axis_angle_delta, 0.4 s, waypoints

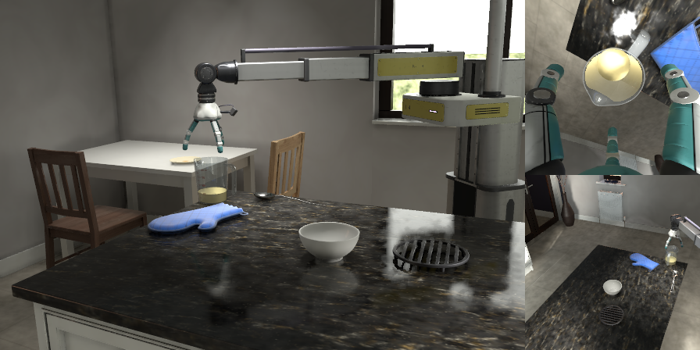R 917 -63 196, 0 -1 -100, 70 71 0, 142, tips 0 -82 147, 71 41 147, -71 41 147. Camera 1269 1739 509, -28 -93 -23, -96 29 -3

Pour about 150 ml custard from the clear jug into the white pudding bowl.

position: 0.0 0.0 -4.8
